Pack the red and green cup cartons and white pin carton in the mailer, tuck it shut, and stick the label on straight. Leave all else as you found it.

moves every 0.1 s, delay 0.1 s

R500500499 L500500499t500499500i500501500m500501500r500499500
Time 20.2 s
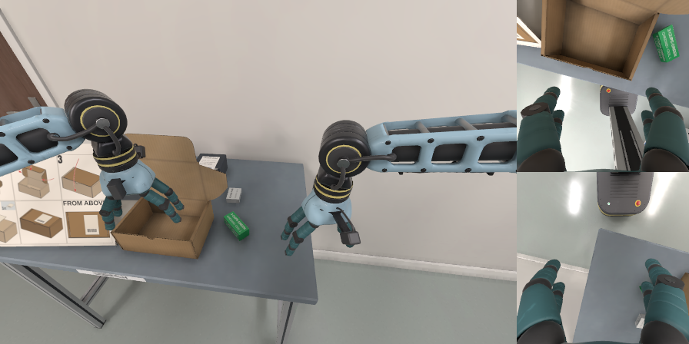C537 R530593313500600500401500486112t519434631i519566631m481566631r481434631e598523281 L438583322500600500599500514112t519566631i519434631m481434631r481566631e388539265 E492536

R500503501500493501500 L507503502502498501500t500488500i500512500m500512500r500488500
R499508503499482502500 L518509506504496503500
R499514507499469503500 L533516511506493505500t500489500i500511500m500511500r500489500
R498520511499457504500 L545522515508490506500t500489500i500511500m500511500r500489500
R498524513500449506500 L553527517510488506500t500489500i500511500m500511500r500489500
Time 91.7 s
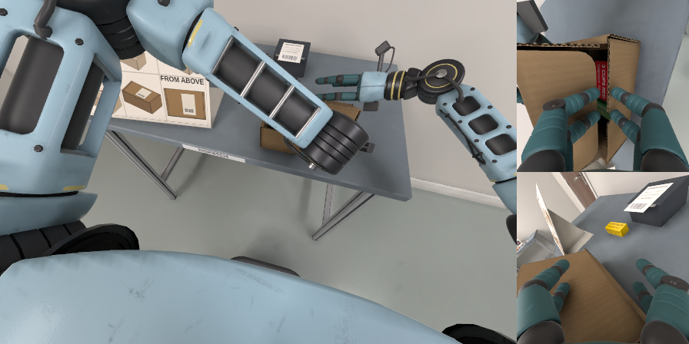C561 R545588361425540552566541563090t518447631i519553631m481553631r481442630e608574260 L533594327519570569481572433014t519518631i519488629m481489628r481518631e458521311 E514560

R497505494518500495500r500508501 L497504494
Rr500509501 Lr500501500
R499503499r500509502
Rr500508502
hold
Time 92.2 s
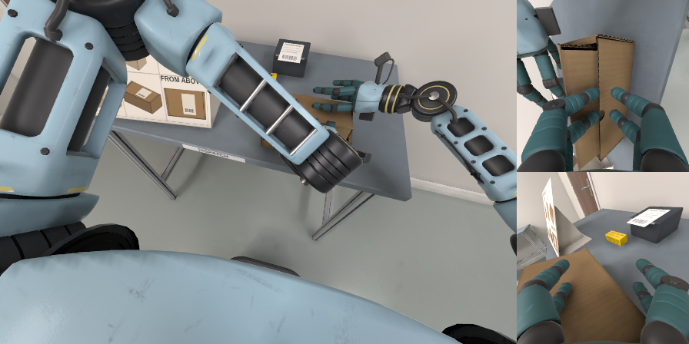C561 R545589360426535557567529569090t518447631i519553631m481553631r481446631e610576256 L533595325520567572482574435014t519518631i519488629m481488628r481518631e460521311 E514560

Rr500507501
R499503497506499497500r500507501e502500496 L497496497t500507500i500487502m500484503r500507500
R499505493516498494500r500507501 L493489491501500500500m500482503
R498508490523497493500r500507501 L489481484502499500500i500488502m500481503
R498508490525498493500 L486475479502498499500i500494501m500484502
R499506493520499494500r500503500 L484473482502498499500m500494501
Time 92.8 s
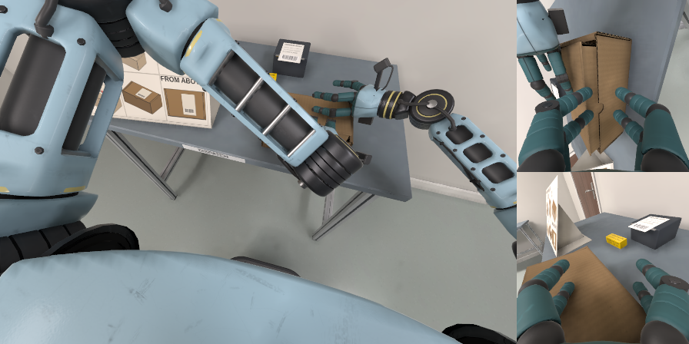C561 R544590358426529561566514573090t518447631i519553631m481553631r481450632e611580251 L531592322520566572483575436033t519525631i519476631m481472631r481524631e458518309 E514560

R500504496r500501500 L481472492503498499500i500499500m500503500
R499499498506500498500 L479475509m500506499
R500493499r500499500 L478480528503499500500m500506499
R503482499496501500500r500498500 L479485542503499500500
R508471500485504503500r500497500 L481487549i500501500
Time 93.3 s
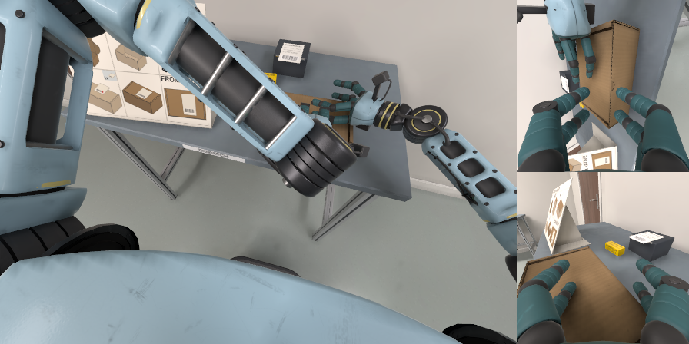C561 R544590357427523565567502574090t518447631i519553631m481553631r481451632e611581249 L523582324519563575484577439035t519525631i519474631m481474631r481525631e447514309 E514560

R512467499472508507500r500497499 L483489551503500499500
R515469499460513510500r500497499 L485490552503500499500
R515476499453518511500 L487492553504500499500
R514482499451523511500 L490494554504500499500
R512487499451527510500 L493497555504500499500
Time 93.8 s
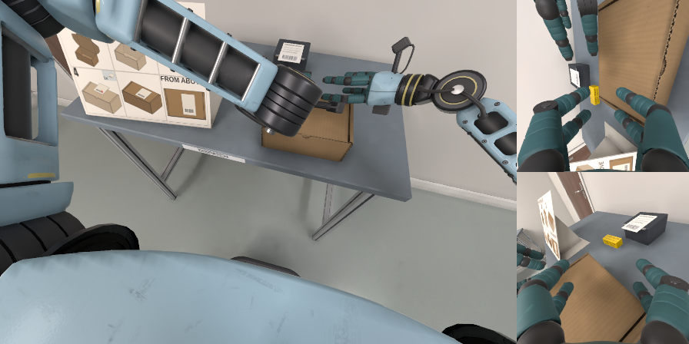C561 R550578356434547558575546547090t518447631i519553631m481553631r481447631e615565254 L517577349519560578486580442034t519525631i519475631m481475631r481525631e435516310 E514560

R510490499452530508500 L496499555504500499500
R509492499454533507500 L499501555504500499500
R508494498456535505500 L502504554504500499500
R507496498458538503500 L505508554505500499500
R507498498460540502500 L507511553505500498500
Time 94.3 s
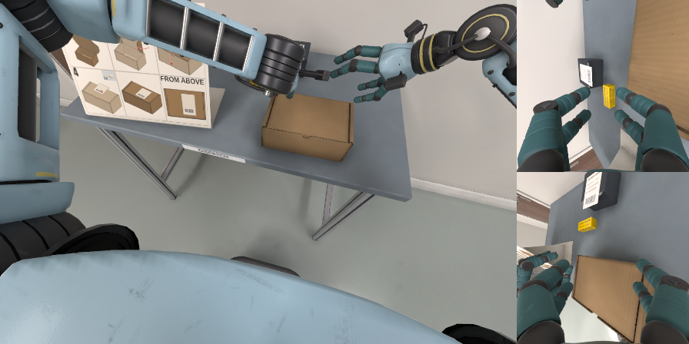C561 R555576356450574545575563481090t518447631i519553631m481553631r481447631e611553263 L516578370520556580486583445034t519525631i519475631m481475631r481525631e435521313 E514560

R506499498462543500500 L509515551505500498500
R506500498464545497500 L510518550506500498500
R505500498467546495500 L510522548506500499500
R505500498470547493500 L509526547506500498500
R504501498473548490500 L507529544506501498500
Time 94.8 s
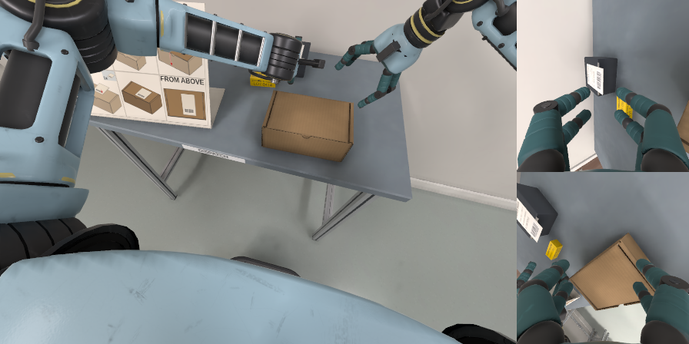C561 R558577355476595522535530411090t518447631i519553631m481553631r481447631e600543274 L521586394520550585488587452034t519525631i519475631m481475631r481525631e444532317 E514560

R504501498476548488500 L505530540505501498500
R503501498480544487500 L503527533505501499500
R501501498485536489500 L502522525
R500501498490525492500 L501515516503500499500
R500500498495514495500
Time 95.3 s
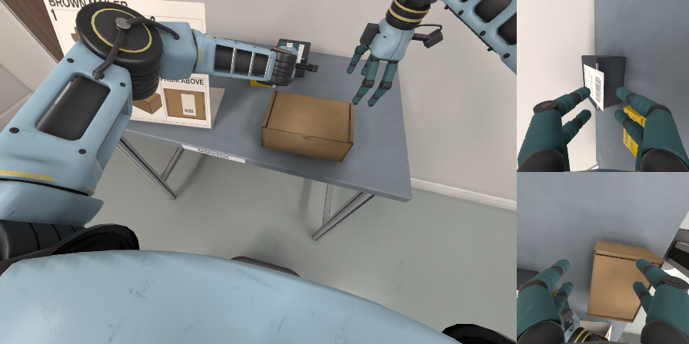C561 R561578354498600502481501402090t518447631i519553631m481553631r481447631e587538281 L522596408521545587489589457034t519525631i519475631m481475631r481525631e452543318 E514560

hold
hold
L500500499
hold
hold
hold
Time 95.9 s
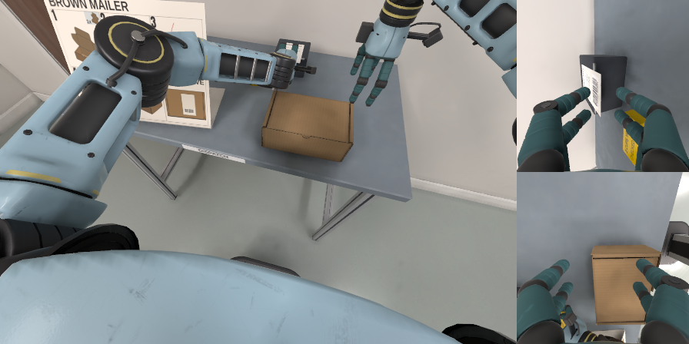C561 R561578354500600500476500403090t518447631i519553631m481553631r481447631e585537282 L522598408521544587490590457034t519525631i519475631m481475631r481525631e453544318 E514560

hold
R499500498 L500499498
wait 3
L502499505t500496500i500505500m500505500r500495500
L505499512500499500500
L506499517t500496500i500505500r500494500
L505499516t500496500i500505500m500505500r500494500
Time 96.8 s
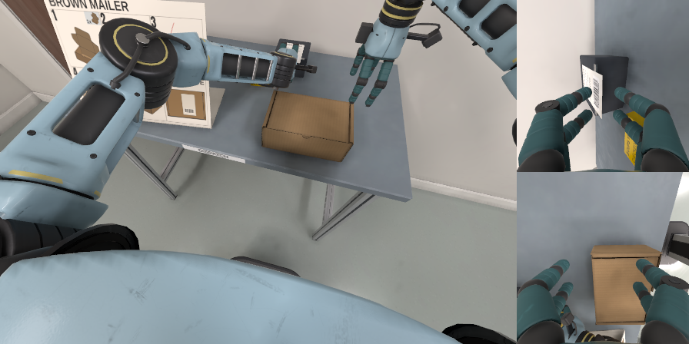C561 R561578354500600500476500403090t518447631i519553631m481553631r481447631e585537282 L523598411521544587490590457027t519522631i519479631m481479631r481521631e457546317 E514560

L503499511t500496500i500505500r500495500
Lt500496500i500505500m500504500r500495500
Lt500496500i500505500m500504500r500495500
Lt500496500i500505500m500504500r500495500
Lt500496500i500505500m500504500r500495500
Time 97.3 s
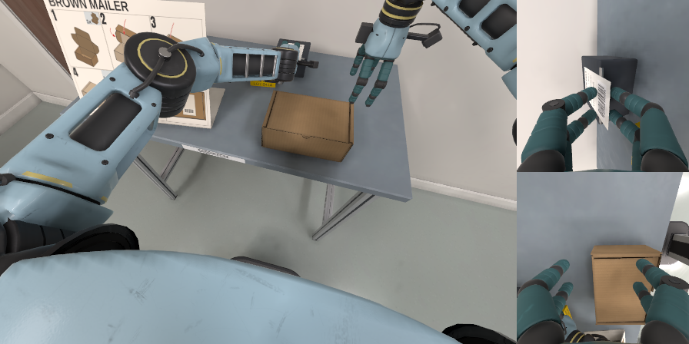C561 R560578354500600500476500403090t518447631i519553631m481553631r481447631e585537282 L524597415520544588490590457014t519516631i519486631m481484631r481514631e460549317 E514560

Lt500496500i500505500m500504500r500495500
L499499498t500496500i500505500m500504500r500495500
Lt500496500i500505500m500504500r500494500
Lt500496500i500505500m500504500
Lt500496500m500504500
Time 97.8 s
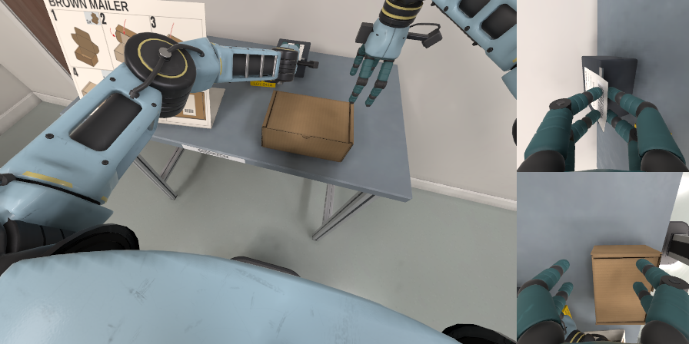C561 R561578354500600500476500403090t518447631i519553631m481553631r481447631e585537282 L524597415520544588490590457001t519510631i519493631m481490631r481507632e460549317 E514560

Lt500495500i500500499m500505500r500499499
Lt500499499i500504498m500502499r500496498
Lt500496498i500510496m500507497r500491496
Lt500494496i500515493m500511494r500486493
Lt500493496i500515493m500512494r500485493
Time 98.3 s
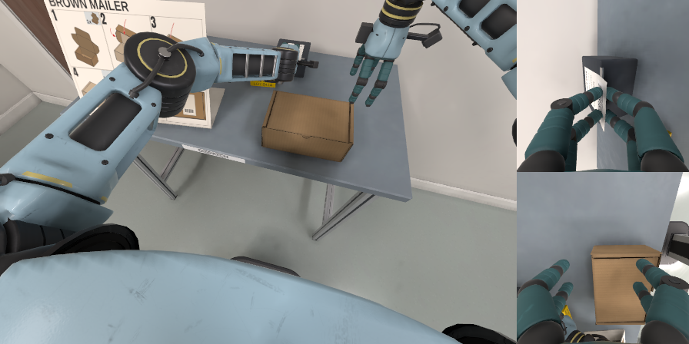C561 R561578354500600500476500403090t518447631i519553631m481553631r481447631e585537282 L524597415520544588490590457000t519507631i519493631m481492631r481506631e460549317 E514560

Rt500506500i500494500m500493500r500507500 L499498498
Rt500512500i500488500m500487500r500513500 L499488497
Rt500512500i500488500m500487500r500513500 L498474496
Rt500512500i500488500m500487500r500512500 L498457495t500494498
Rt500512500i500488500m500487500r500512500 L498446491i500513494r500488494
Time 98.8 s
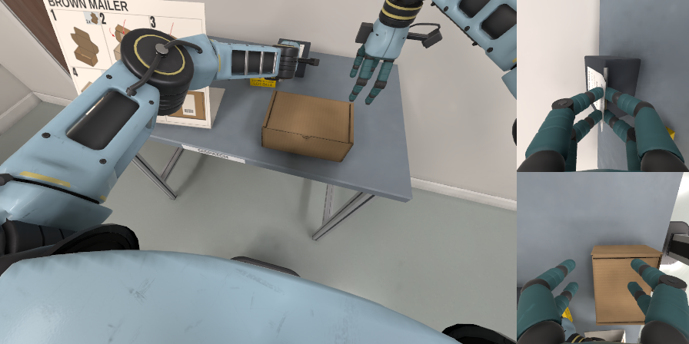C561 R560578354500600500476500403065t519460631i519541631m481540631r481460631e585537282 L524591414520544588490590457000t519507630i519495631m481492631r481504631e458544317 E514560

Rt500512500i500488500m500488500r500512500 L499451475501500500500m500512494
Rt500512500i500488500m500488500r500512500 L498462457502500499500e474461497
Rt500512500i500488500m500488500r500512500 L497474443503500499500
Rt500513500i500488500m500488500r500512500 L497481435503500499500
Rt500508500i500487500m500489500r500512500 L498487432503500499500
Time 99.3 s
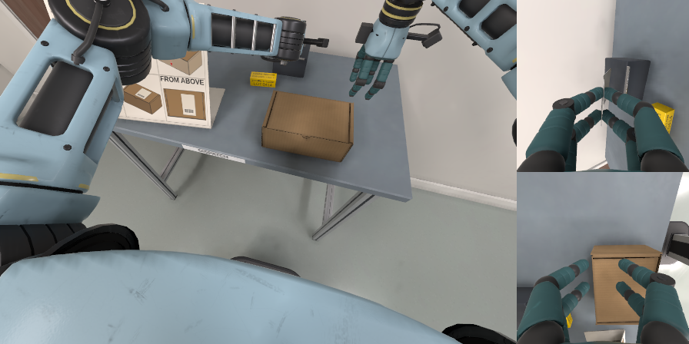C561 R561578354500600500476500403032t519477631i519525631m481524631r481476631e585537282 L524576401521541589491591460000t519507630i519495631m481492631r481504631e447529316 E514560

Rt500506500i500494500m500495500r500505500 L500491431503500499500
Ri500494500m500495500r500505500 L503496431503500499500
Rt500505498i500494498m500494498r500506498 L507499431
Rt500501500i500497500m500498500r500502500 L510503431502500500500
L514506432502500500500
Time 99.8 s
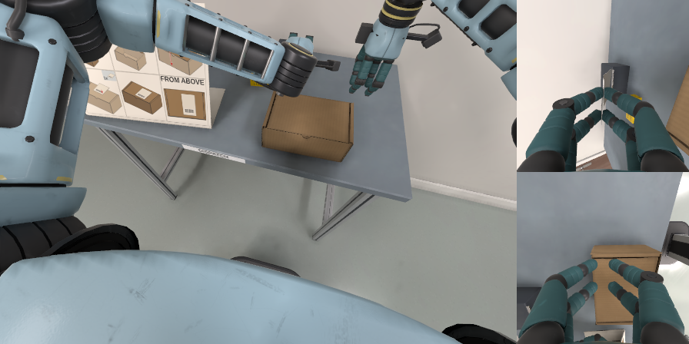C561 R561578354500600500476500403010t519487630i519513631m481513630r481487630e585537282 L525574370522537590492593464000t519507630i519495631m481492631r481504631e443522313 E514560

Rr500499501 L517509433502500500500
L519511435502500500500
L520513440
L519514448501500500500
L514517462500500500500
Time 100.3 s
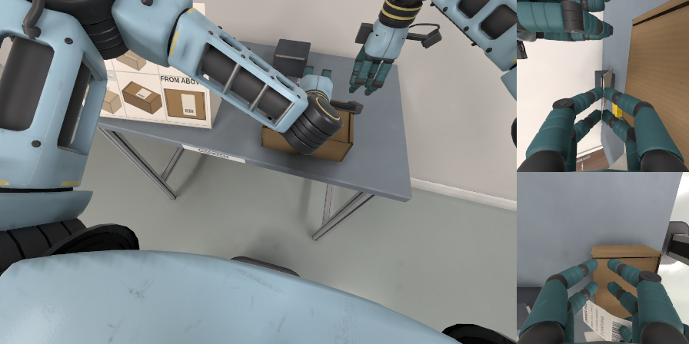C561 R561578354500600500476500403012t519486631i519514631m481514631r481486631e585537283 L532577346522535591492594466000t519507630i519495631m481492631r481504631e456523312 E514560

L508520475497500501500
L503522484489500503500
L499521489481500504500
L498517491477500505500
L498512494479500505500
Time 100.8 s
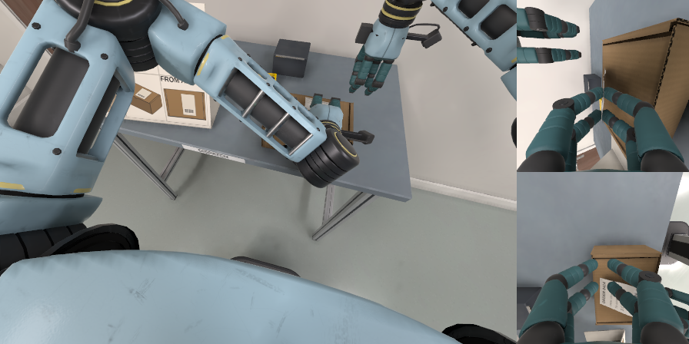C561 R561578354500600500476500403012t519486631i519514631m481514631r481486631e585537283 L535586337521547586489588454000t519507630i519495631m481492631r481504631e458526313 E514560

L499507496485501503500
hold
hold
hold
hold
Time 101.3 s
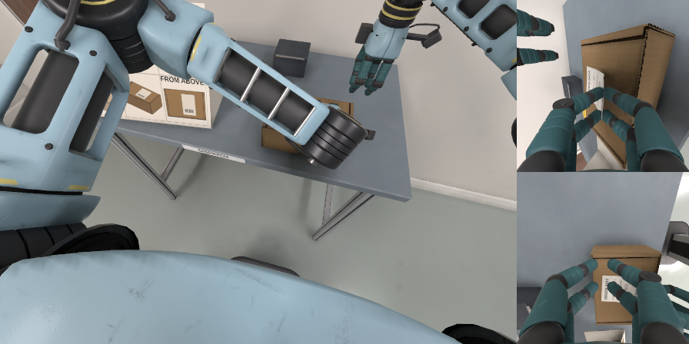C561 R561578354500600500476500403012t519486631i519514631m481514631r481486631e585537283 L535589336519562576485579440000t519507630i519495631m481492631r481504631e456527314 E514560

hold
hold
L499500500
hold
hold
hold
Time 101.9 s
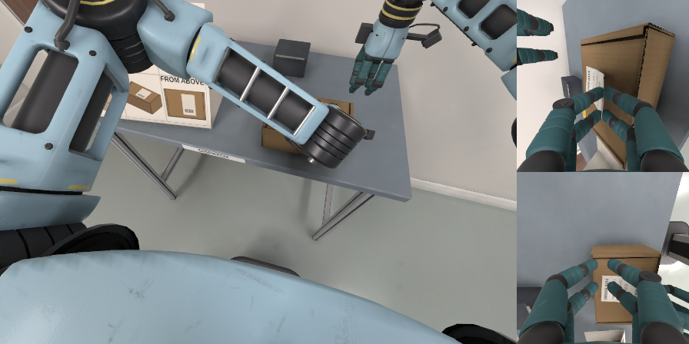C561 R561578354500600500476500403012t519486631i519514631m481514631r481486631e585537283 L535589336519561576485579440000t519507630i519495631m481492631r481504631e456527314 E514560

L499497500505499499500
L499494501510499498500
L500490502516500496500
L501487504520500495500
L501484505519500495500
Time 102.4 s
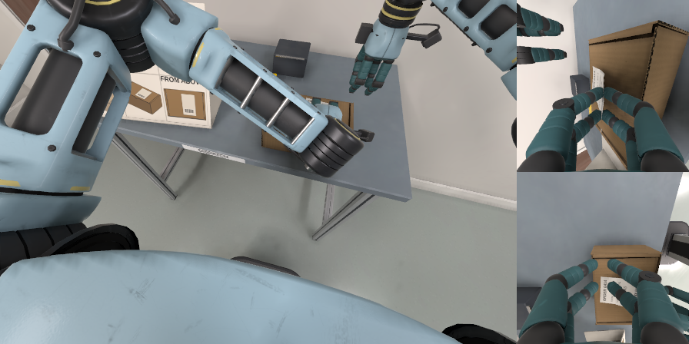C561 R561578354500600500476500403012t519486631i519514631m481514631r481486631e585537283 L535586338521546586489589455000t519507630i519495631m481492631r481504631e458526313 E514560

L501483504516500496500
L501483503511498498500
L501486502506496499500
L500496502502494500500
L500507501499494500500
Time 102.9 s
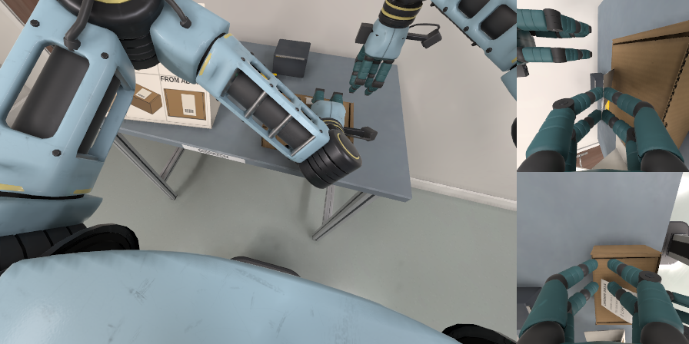C561 R561578354500600500476500403012t519486631i519514631m481514631r481486631e585537283 L535581339519535592493594466000t519507630i519495631m481492631r481504631e462524311 E514560

L500514498494496501500
L499515496489498502500
L498514494484500503500
L498512493481500503500
L498511494481500503500
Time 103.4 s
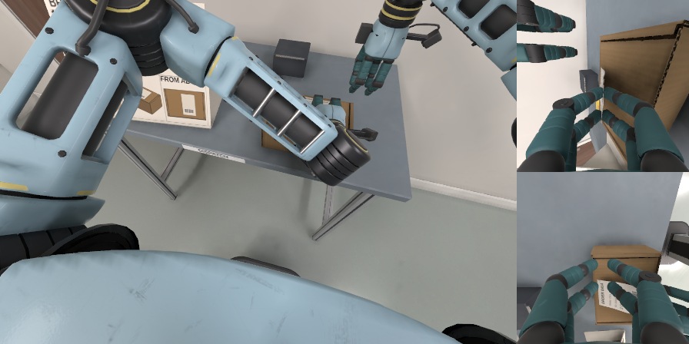C561 R561578354500600500476500403012t519486631i519514631m481514631r481486631e585537283 L535587338514549586491587451000t519507630i519495631m481492631r481504631e461527312 E514560

L499508496484500502500
L499504498
hold
hold
hold
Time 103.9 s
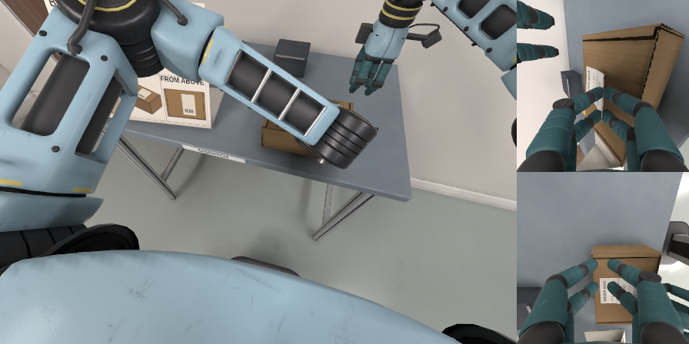C561 R561578354500600500476500403012t519486631i519514631m481514631r481486631e585537283 L535589337513561578490579440000t519507630i519495631m481492631r481504631e459528313 E514560

R488504500
R476510501
R461516503
R453520503500499500500
R453521503
R460521502
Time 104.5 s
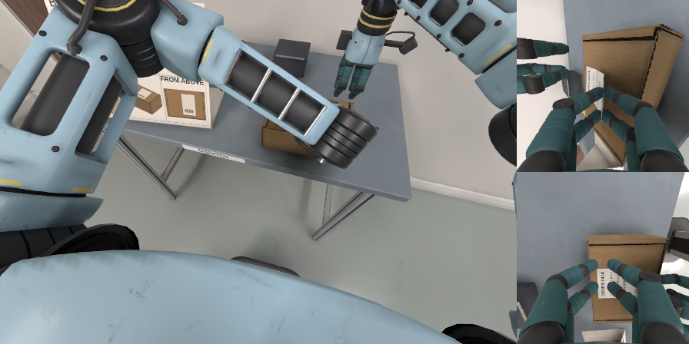C561 R548583355500600500476500403012t519486631i519514631m481514631r481486631e577540286 L535589337513561578490579440000t519507630i519495631m481492631r481504631e459528313 E514560

R474520501
R485521500
R493521499
R497520499 Lt500495498i500513493m500513494r500489495
R499514499
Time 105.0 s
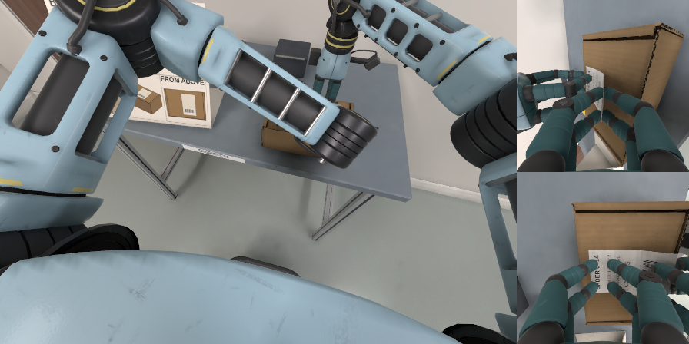C561 R539592356500600500476500403012t519486631i519514631m481514631r481486631e574544288 L535589337514561578490579440000t519506630i519495631m481492631r481504631e459528313 E514560

hold
R500510499
hold
Ri500501500
hold
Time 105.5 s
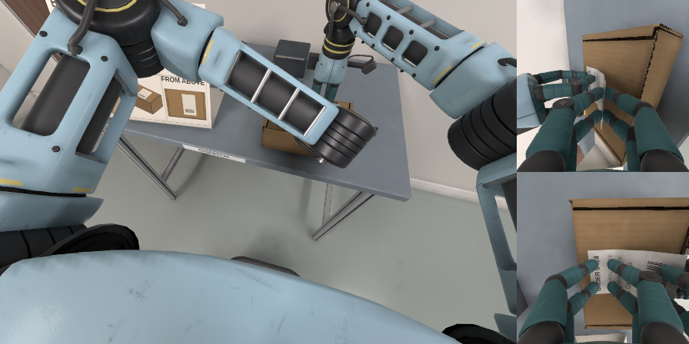C560 R539593357501600501476501403012t519486631i519514631m481514631r481487630e574544289 L535589338514561578490579440000t519506630i519495631m481493631r481505631e459528314 E514560

Rr500498501 Lt500503499i500498500m500498500r500502500
hold
Lt500503499i500498500m500498500r500502500
Lt500503499i500498500m500498500r500503500
Rr500497502 Lt500504500i500498500m500498500
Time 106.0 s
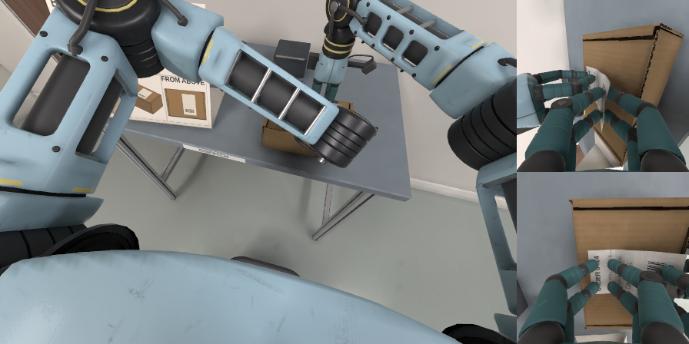C560 R540593357501600501476501403012t519486631i519514631m481514631r481487630e574544289 L535589338513561578490579440001t519510629i519493631m481491631r481506631e459528314 E514560

Lt500506501i500497500m500498500r500504501
hold
hold
Rt500499501r500496502
Lt500504501i500496501m500498500r500502501
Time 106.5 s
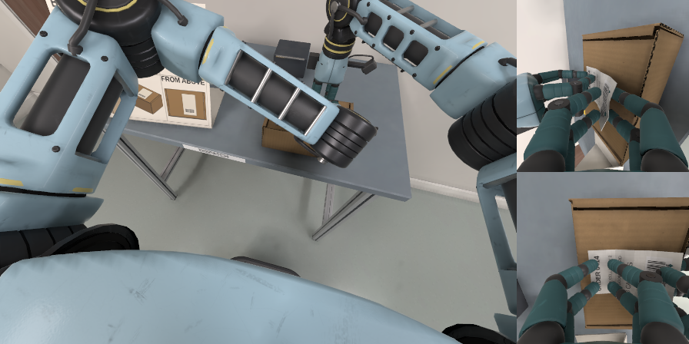C560 R540593357500600501476501403012t519486631i519514631m481514631r481487631e574544288 L535589338513561578490579440010t519516630i519490631m481489631r481511632e459528314 E514560

Rt500499502m500499501 Lt500507502r500504501
Lt501509502i500496501r500505501
Rr500495503 Lt501508502i500496501m500498500
Rr500495502 Lt501505501m500497500r500500499
Lt501500500i500497501r500495499
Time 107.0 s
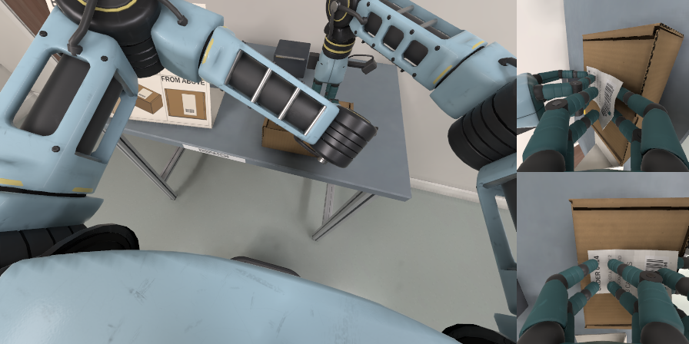C560 R540593357501600501477502403012t519486631i519514631m481514632r481487631e574544289 L535589338513561578490579440023t519524633i519485632m481487631r481517634e459528314 E514560

L500500498t500494498i500498500m500497500r500494498
L499500496r500495499
Rt500499501 L499500495r500495499
Rr500494502 L498500493r500496499
L498499490r500498499
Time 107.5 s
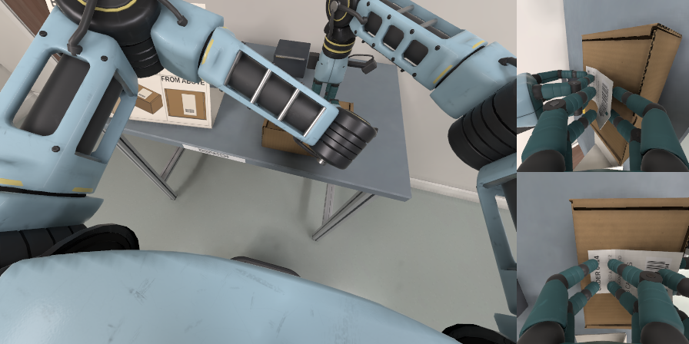C560 R539593357501600501477501403012t519486631i519514631m481514632r481487631e574544288 L535589337514561578490579440020t519519631i519483632m481483631r481510633e459528314 E514560

Rm500500499 L497499488r500502500
L497499485
Rt500497501r500493502 L496498485r500502500
Rr500491502 L497499489r500502500
Rt500494501r500492502 Lr500502500
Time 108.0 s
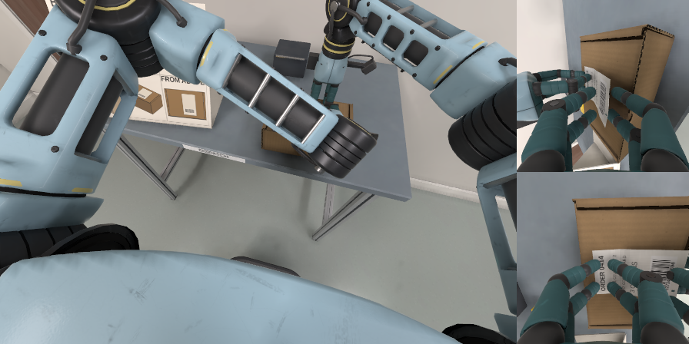C560 R539593356500600501477501403009t519489630i519514631m481514630r481487630e574544288 L534589332514561578490579440020t519519631i519483632m481483631r481513633e460528314 E514560

Rt500494502i500500501 Lr500502500
Rt500494502m500501501r500492503 Lr500502500
Rt500494502 L499500499r500502500
hold
Rt500493502 L498498494t499509500i500489499m500489500r500514497
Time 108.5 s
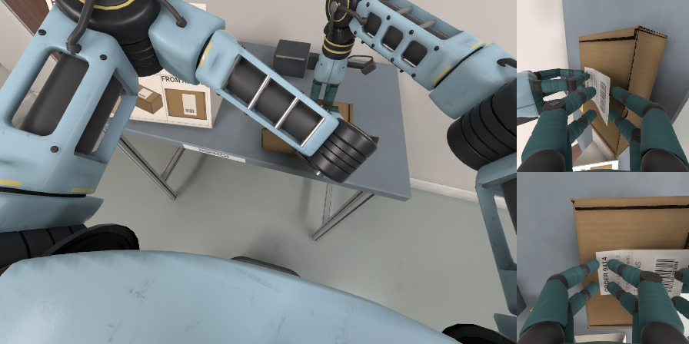C560 R539593357500600501476501403010t519488630i519513631m481513631r481486631e574544289 L534589332514561578490579440020t519519631i519483632m481483631r481515634e460528314 E514560

L496496484t499519500i500479498m500479500r500523497
R501505499m500502501 L492491473496501501500t500517500i500481499
R500497497499499500500t500493502i500502501 L487483465489502503500
R499489493r500493503 L482475462482503504500
R498482488 L479470461478503505500r500502500
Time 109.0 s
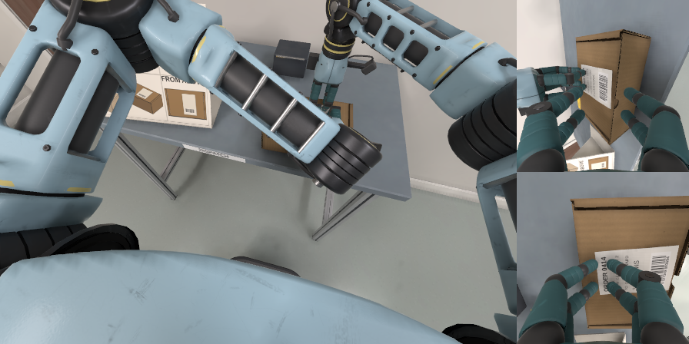C561 R539592355500600500477500403016t519482632i519514631m481514631r481482632e574543288 L530584320514569571487573433058t519537631i519463631m481463631r481537631e456524313 E514560

R495480480500499500500t500501500i500500499r500500501e515486493 L479470464478503505500
R493484471t500504499i500499500m500499500r500505499e520490492 L482474470481503504500
R492492467t500505499r500506498 L488482479487502503500
R493501467
R495508473
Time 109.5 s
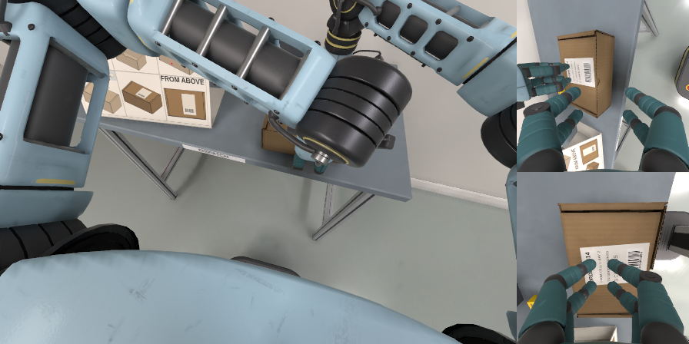C561 R537586346500600501478501403013t519485632i519514631m481514631r481484632e583540284 L524575309513584553481555419059t519538631i519462631m481462631r481538631e448522313 E514560

R497514482
R498518490
R499519495 L499500499499500500500
R499515498
hold
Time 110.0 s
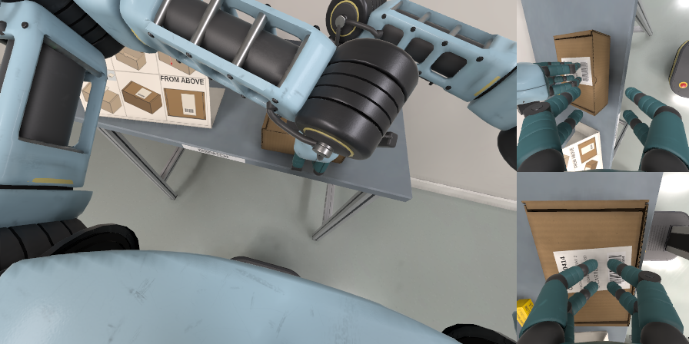C561 R536592341500600500478500403012t519486631i519514631m481514631r481486631e586543283 L523575308512585552481553418059t519538631i519462631m481462631r481538631e448522313 E514560

hold
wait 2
Ri500501500
R500504499t500494500i500506500m500506500r500494500
R500494499t500479500i500521499m500518500r500480500
R501483498t500474499i500525498m500521499r500475499
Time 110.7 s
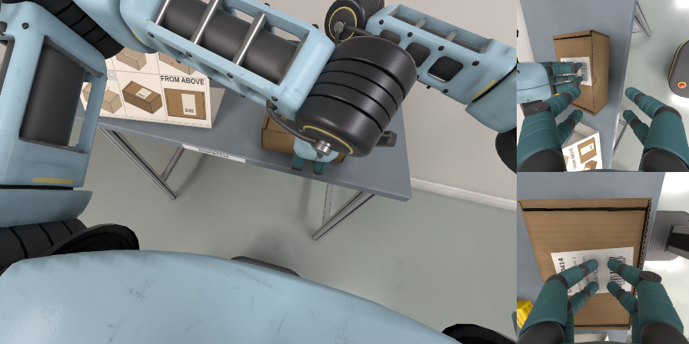C561 R536593341500600500478500403023t519480631i519520631m481519631r481481631e586543283 L523575309512585551481553417059t519538631i519462631m481462631r481538631e448522314 E514560

R505472494t500478499i500518499m500516499r500478499
R511467487t500495500i500505500m500507500r500493500
R522469477t500504501i500499501r500501501
R531472470i500497501r500504501
R538476464m500499500
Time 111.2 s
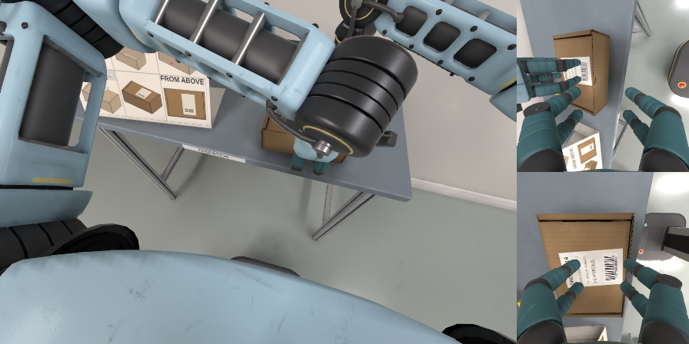C561 R540582336500600501478501403054t519465631i519535631m481534631r481464631e593538278 L523575308512585551481553417059t519538631i519462631m481462631r481538631e448522313 E514560

R540477462i500499500r500502500
R539478462t500501500
R536480464
R530483470
R523487477
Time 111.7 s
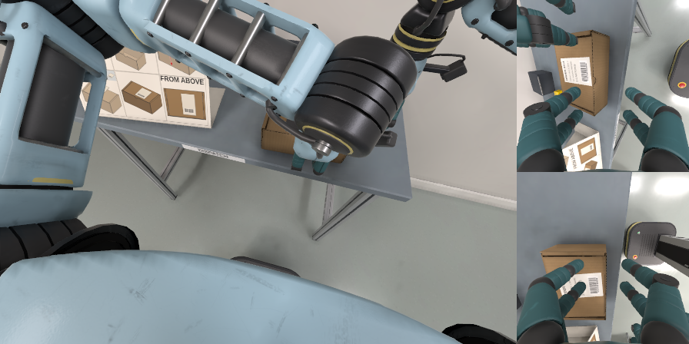C561 R556573322500600501478501403050t519467631i519533631m481533631r481467631e607536265 L523575309512585551481553417059t519538631i519462631m481462631r481538631e448522313 E514560

R514492486
hold
hold
hold
hold
